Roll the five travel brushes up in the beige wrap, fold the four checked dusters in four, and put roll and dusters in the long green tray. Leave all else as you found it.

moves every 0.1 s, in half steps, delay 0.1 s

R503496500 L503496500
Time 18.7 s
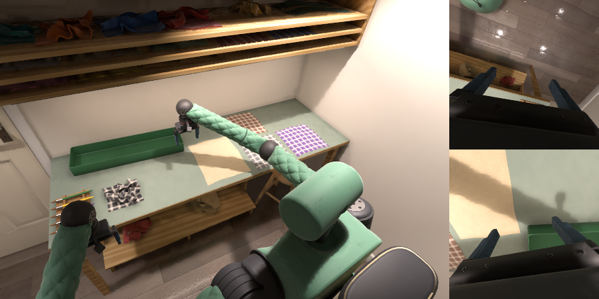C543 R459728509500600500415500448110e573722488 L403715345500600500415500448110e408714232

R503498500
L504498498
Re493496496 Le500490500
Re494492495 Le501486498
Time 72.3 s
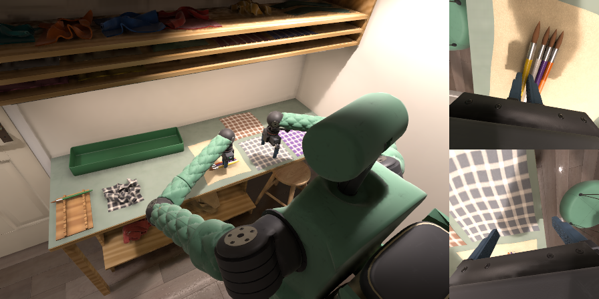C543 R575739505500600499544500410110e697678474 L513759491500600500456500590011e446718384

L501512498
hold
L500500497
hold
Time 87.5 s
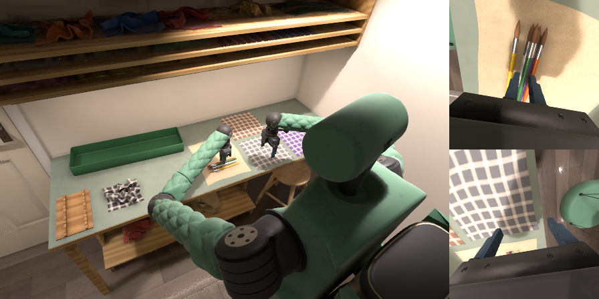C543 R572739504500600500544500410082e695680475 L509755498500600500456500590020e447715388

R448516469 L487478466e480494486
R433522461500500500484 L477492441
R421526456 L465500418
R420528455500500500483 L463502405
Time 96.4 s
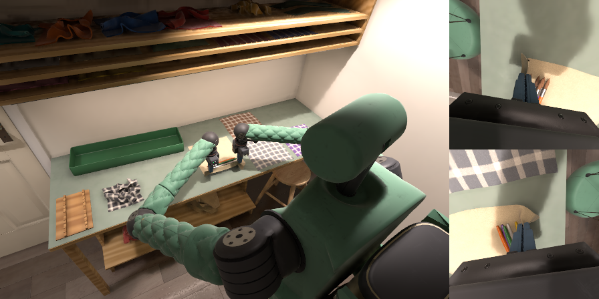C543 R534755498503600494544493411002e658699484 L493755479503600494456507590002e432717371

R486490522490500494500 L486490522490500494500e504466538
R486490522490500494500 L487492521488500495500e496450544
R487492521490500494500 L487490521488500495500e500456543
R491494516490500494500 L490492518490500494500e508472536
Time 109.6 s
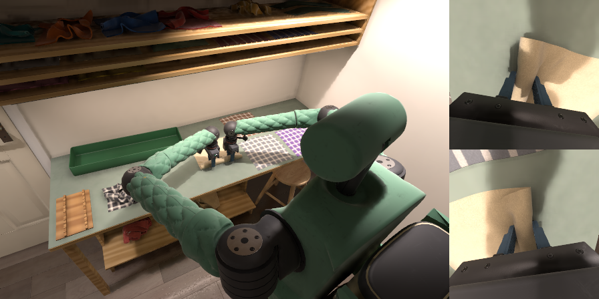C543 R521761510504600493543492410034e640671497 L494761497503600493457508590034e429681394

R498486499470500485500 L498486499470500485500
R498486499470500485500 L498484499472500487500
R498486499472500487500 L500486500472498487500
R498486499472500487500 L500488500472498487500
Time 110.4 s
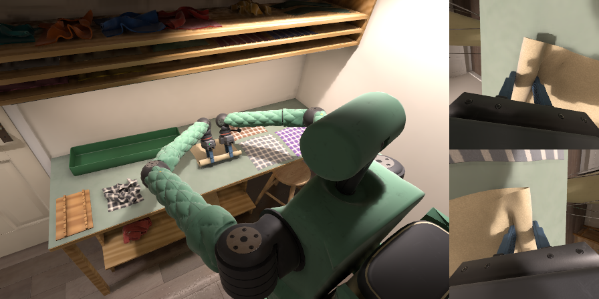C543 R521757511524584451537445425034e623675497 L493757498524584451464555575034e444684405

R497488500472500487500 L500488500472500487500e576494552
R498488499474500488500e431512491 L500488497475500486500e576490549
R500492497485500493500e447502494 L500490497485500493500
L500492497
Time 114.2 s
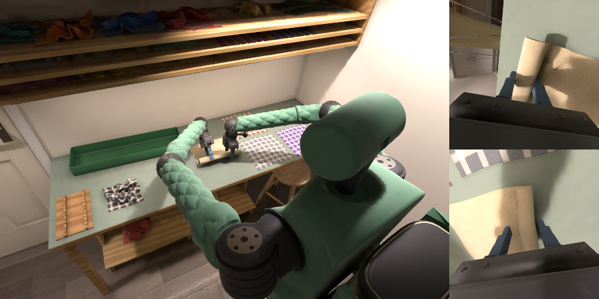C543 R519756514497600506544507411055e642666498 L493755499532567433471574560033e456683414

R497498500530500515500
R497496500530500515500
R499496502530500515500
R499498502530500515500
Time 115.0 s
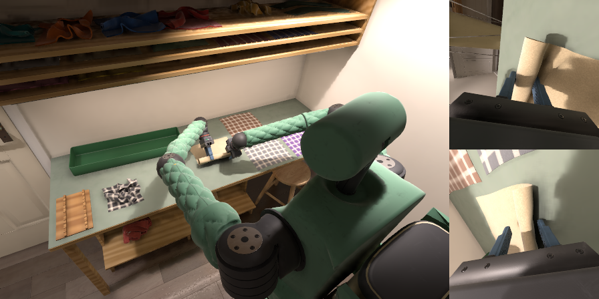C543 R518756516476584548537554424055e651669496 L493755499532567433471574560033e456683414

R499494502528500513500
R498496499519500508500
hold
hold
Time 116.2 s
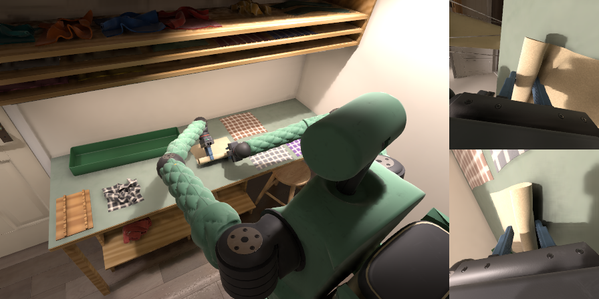C543 R518755516469571563531571437045e653673494 L493755499532567433471574560033e456683414

hold
R500496497500500500497
hold
R500496497500500500497
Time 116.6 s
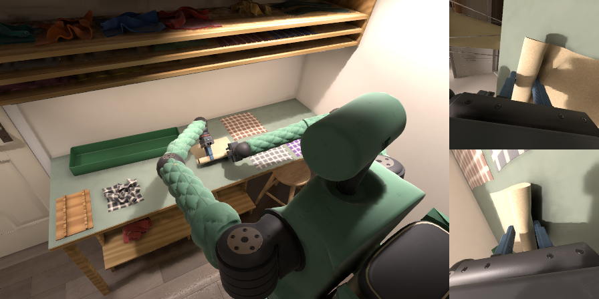C543 R518755516469571563531571436039e653673494 L493755499532567433471574560033e456683414

hold
R500498497500500500497
hold
R500496497500500500497
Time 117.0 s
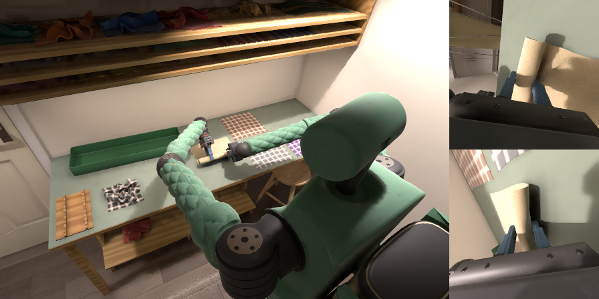C543 R518755516469571563531571436033e653673494 L493755499532567433471574560033e456683414

hold
R498496499501500498497
hold
R500496497500500500497
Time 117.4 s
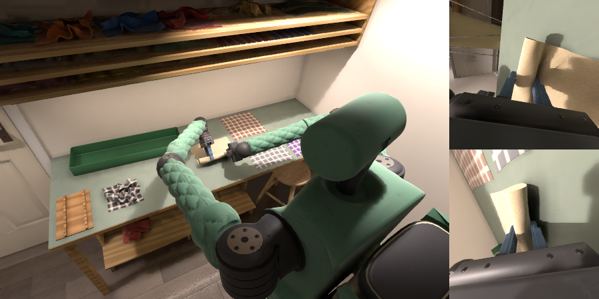C543 R518755516469571563532571437028e653673494 L493755499532567433471574560033e456683414

hold
R500498497500500500497
R500498497
R500496497500500500497
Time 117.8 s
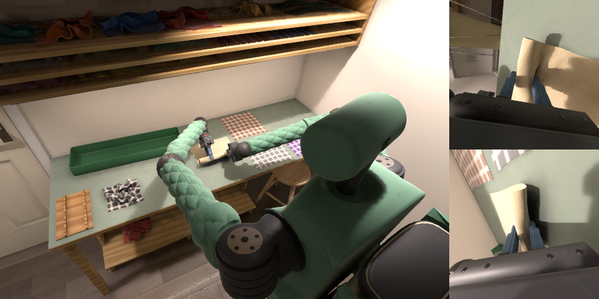C543 R518755516469571563532570436022e653673494 L493755499532567433471574560033e456683414

hold
R498496499500500500497
hold
R500498497502500501497
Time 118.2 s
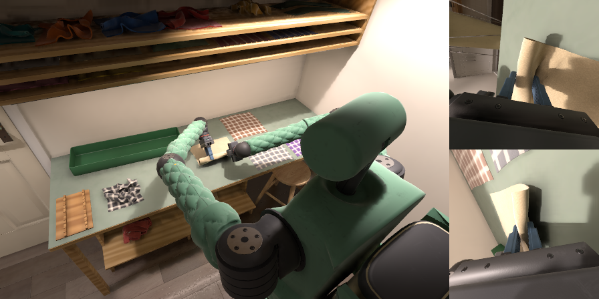C543 R518755516469571563532570436016e653673494 L493755499532567433471574560033e456683414

hold
R500496497500500500497
hold
hold
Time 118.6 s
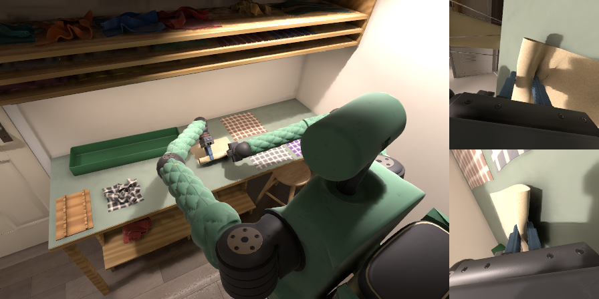C543 R518755516468571563531570436014e653673494 L493755499532567433471574560033e456683414

hold
hold
hold
hold
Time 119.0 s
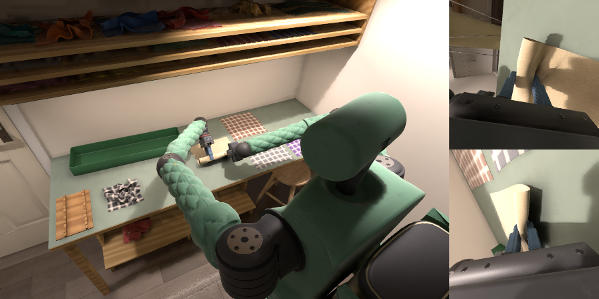C543 R518755516469571563532570436014e653673494 L493755499532567433471574560033e456683414

hold
hold
hold
hold
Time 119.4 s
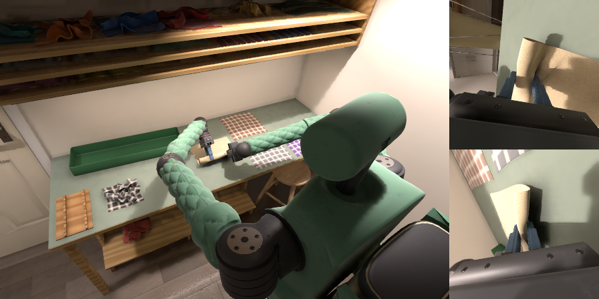C543 R518755516469571563532570436014e653673494 L493755499532567433471574560033e456683414

hold
hold
hold
hold
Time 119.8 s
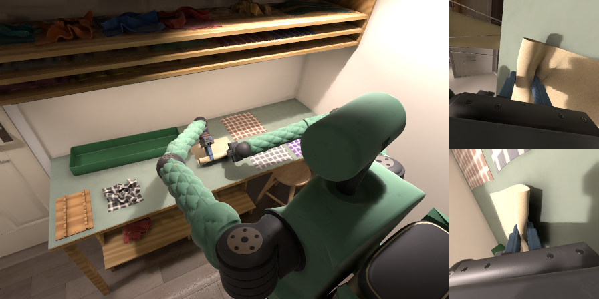C543 R518755516469571563532570436014e653673494 L493755499532567433471574560033e456683414

hold
hold
hold
hold
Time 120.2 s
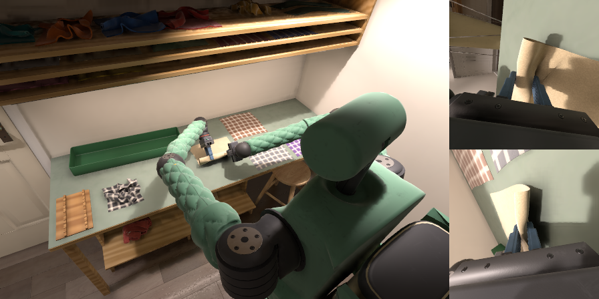C543 R518755516469571563532570436014e653673494 L493755499532567433471574560033e456683414

hold
hold
hold
hold
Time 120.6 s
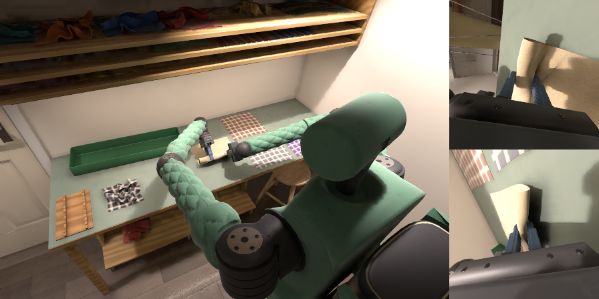C543 R518755516469571563532570436014e653673494 L493755499532567433471574560033e456683414

hold
hold
hold
hold
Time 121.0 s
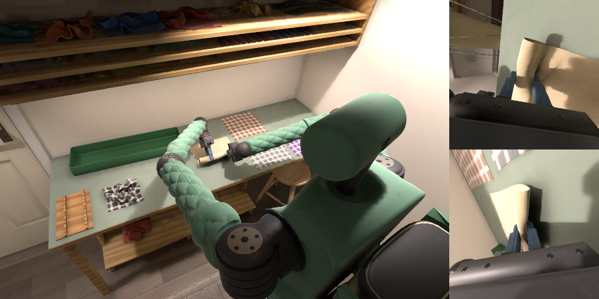C543 R518755516469571563532570436014e653673494 L493755499532567433471574560033e456683414

hold
hold
hold
hold
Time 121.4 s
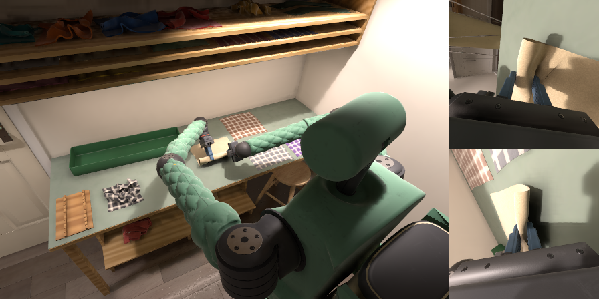C543 R518755516469571563532570436014e653673494 L493755499532567433471574560033e456683414

hold
hold
hold
hold
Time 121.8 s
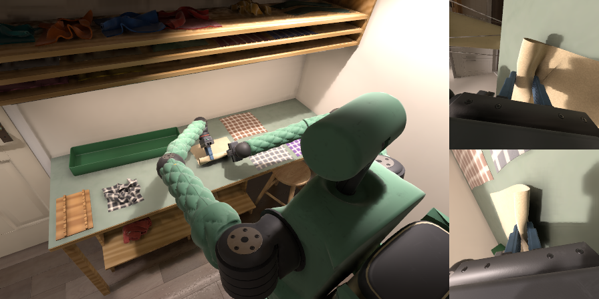C543 R518755516469571563532570436014e653673494 L493755499532567433471574560033e456683414

hold
hold
R498500499 L500500497
R499504502 L498502499
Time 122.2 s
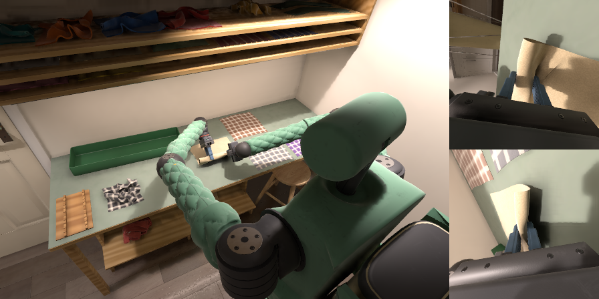C543 R518755516469571563532570436014e653673494 L493755499532567433471574560033e456683414

R499504502 L498504499
R497502500 L498502499
R497500500 L500500497
hold
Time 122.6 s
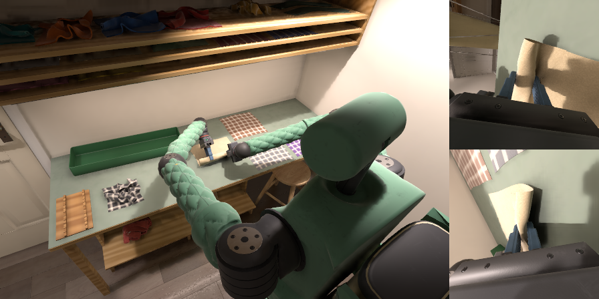C543 R518757517469571563532570436014e653674494 L493756500532567433471574560033e457683415

hold
hold
L501494493
L502492491500500500516
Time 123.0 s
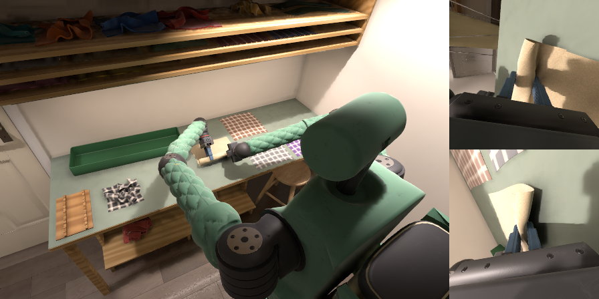C543 R518757517469571563532570436014e653674494 L493756500532567433471574560033e458683415

L502492491
L502492494503500500518
L501494496512500505500
L498498496522500511500
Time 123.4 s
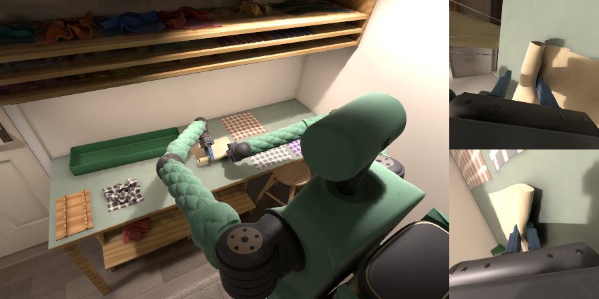C543 R517757517468571563531570436013e653674494 L493755499532568434470573561051e456683414

L497498497528500513500
L498498499529500512500e470484485
L500500500529500512500
L499500502530500515503
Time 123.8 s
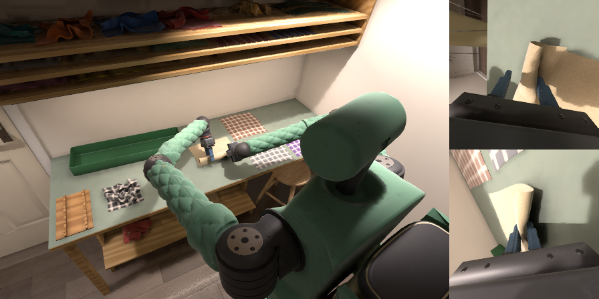C543 R517757517468571563531571436013e653674494 L493756499524583450464556575051e445679408

L497500500530500515500
L497498500530500515500
L497498500530500515500
L499498502531500513500e477490483
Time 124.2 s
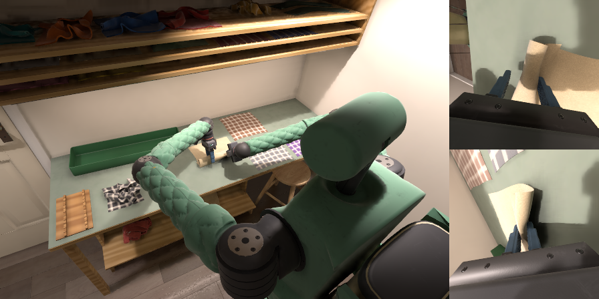C543 R518757517468571563531571436013e653674494 L493756500514594470459533585054e436676403

L499498502530500515500
L497498500530500515500
L497498500528500513500
L496498499528500513500
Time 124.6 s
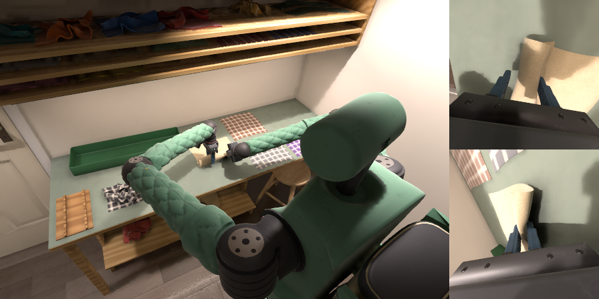C543 R518757517468571563531571436013e653674494 L492756500503600492456508590054e429672398

L499498502530500515500
L499498502530500515500e491494492
L500498500530500515500
L497496500530500515497
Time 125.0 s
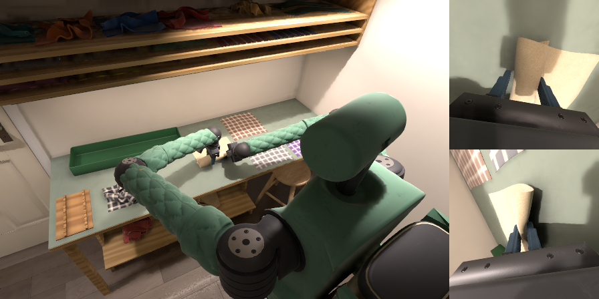C543 R517757517468571563531571436013e653674494 L492757501492599515457483589054e425670394

L497498500530500515500
L499496502528500513500
L499498502530500515500
L496496502530500515500
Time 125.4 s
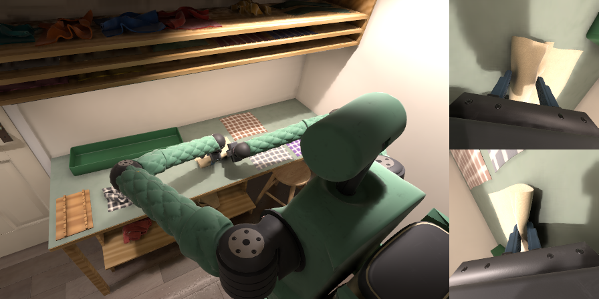C543 R517757517468571563531571436013e653674494 L492757502482591536460460582051e422670391

L496494502530500515500
L496496502530500515497e501516496
L499496502530500515500
L499494502528500513500
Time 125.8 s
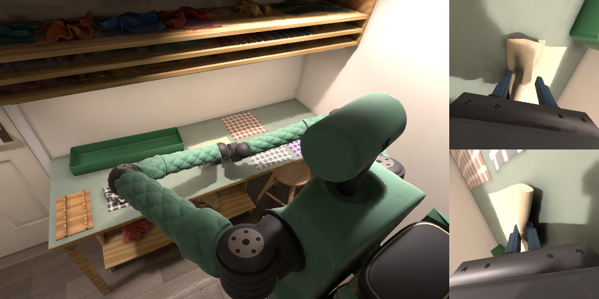C543 R517757517468571563531571436013e653674494 L491756503472578556466438570048e421673388

L500496500518500507500
L498496499
hold
hold
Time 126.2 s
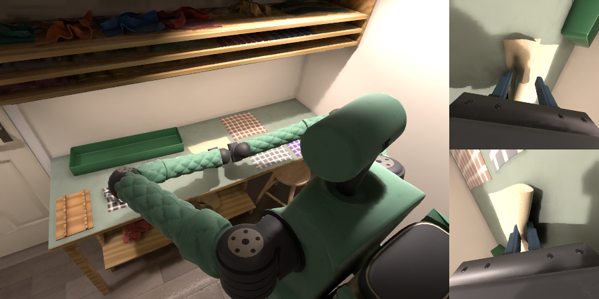C543 R517757517468571563531571436013e653674494 L491756503469571563469429563048e420675387

R502496494498500499504 L502496494497500500503
R504496493495500496521 L505494488496500499507
R502496491494500498500 L506492487495500496500
R502494491493500496523 L506492487493500496512
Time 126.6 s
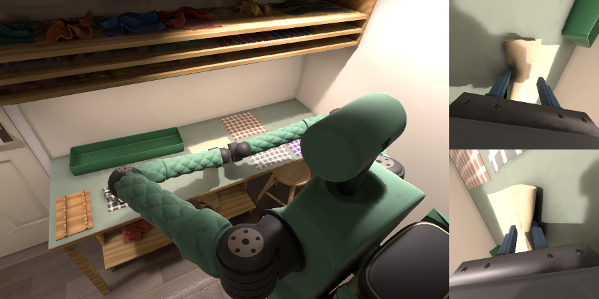C543 R518757516470573561532569435035e653673494 L491755502469572562468431565055e420675387

R505492488485500493500 L505492488485500493500
R505490488478500489519 L503490490476500488512
R506484487473500485500 L502488491472500487500e504476514
R505480485472500484518 L502488491472500487511e507476516
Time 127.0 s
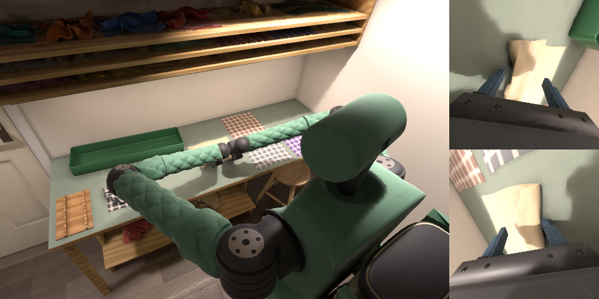C543 R519755514474582551536557427072e653670495 L492754500475582551464443574079e420672387

R503482487470500485500 L502488491472500484500
R505486488470500485505 L503492490472500484505
R504492493470500485500 L502496494470500485500
R500494497470500485504 L501496498470500485504
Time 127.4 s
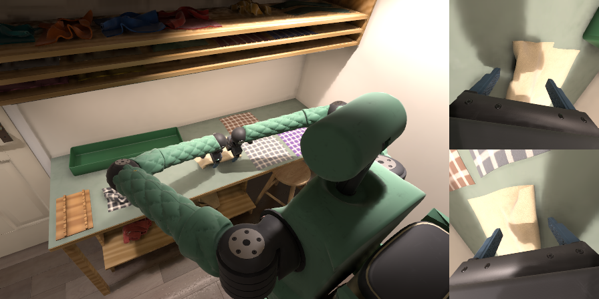C543 R520753512484594532541535416095e650665497 L493753499485593532459464584095e420668389

R496496502473500485500 L497496500472500487500
R495498503473500485505e457496508 L496498502472500487505
R497498503470500485500 L496498502470500485500
R499496502472500487500 L499496502473500485500e529510528
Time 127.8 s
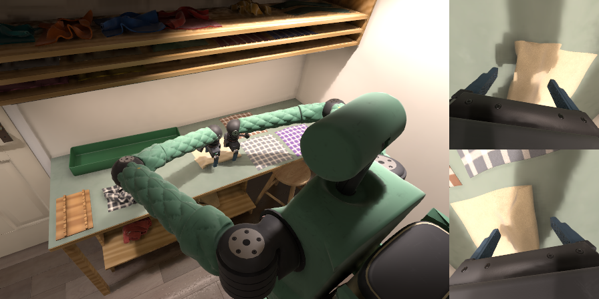C543 R520753513495599510544511411104e645663498 L493753500495599510456489589104e423668393

R498494499484500491500 L500494500484500491500
R500494497
hold
hold
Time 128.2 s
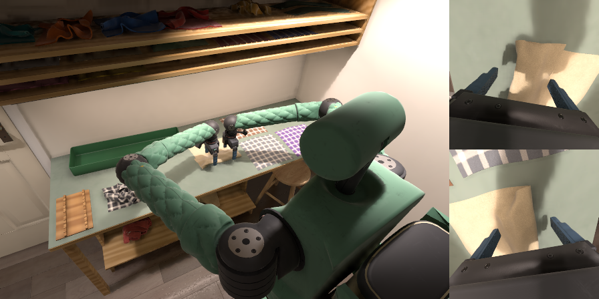C543 R519753513500600500544500410104e641662499 L493753500500600500456501590104e426668396

R496506505 L495506503
R492514512 L492516509
R492520512 L492520512
R493520508 L494520510
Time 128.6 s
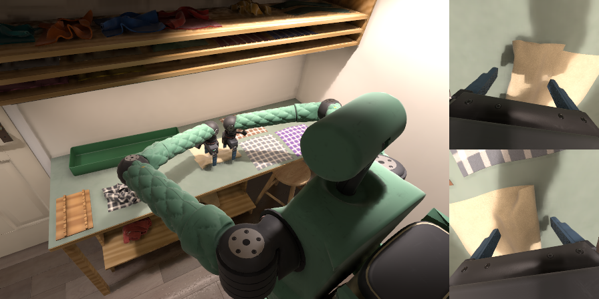C543 R518755515500600500544500410104e639663499 L492755502500600500456500590104e427669396

R497520503 L497520503
R500518500502500501500 L498518499504500501500
R500514497503500503500 L500514497
R500512497 L500512497
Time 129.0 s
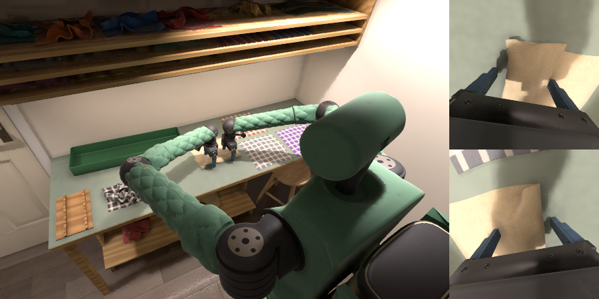C543 R518760516500600500544500410104e638666498 L491760503500600501456499590104e428672397

R500506497 L501506498502500501500
L501502498
hold
hold
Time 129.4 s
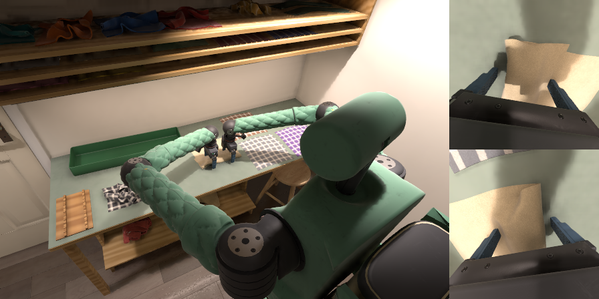C543 R518762516499600501544501410104e638667498 L491762503499600502456498590104e429673397

R502498494501500498497 L501496493500500500497
R505498488 L503496490
R505496485502500501497 L505496485500500500495
R507496485 L506496484
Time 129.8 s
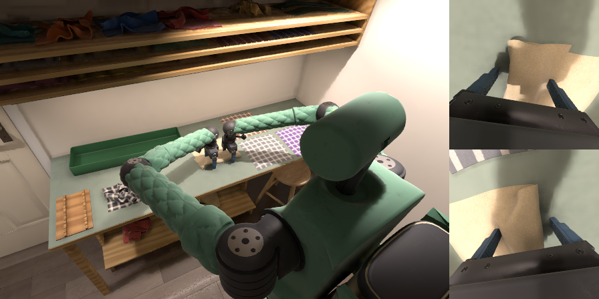C543 R519762515499600501544501410098e638667498 L492762502499600502456498590098e428673396

R507496485500502500497 L506496484500500500497e505504504
R506496484e489502501 L506498484e505504504
R505498485500500500497 L505498485500500500497e504508501
R503496487 L505498488e506508502
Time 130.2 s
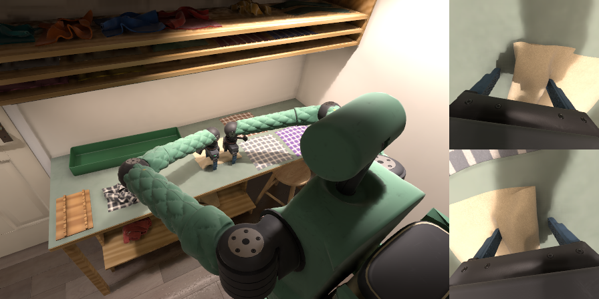C543 R520762512499600502544502410092e640667498 L493762499499600502456498590092e427672395

R505498488500500500495 L505496488500500500495
R502496491 L505496491
R502496491500500500495 L504498493500500500495
R502496491 L502498491
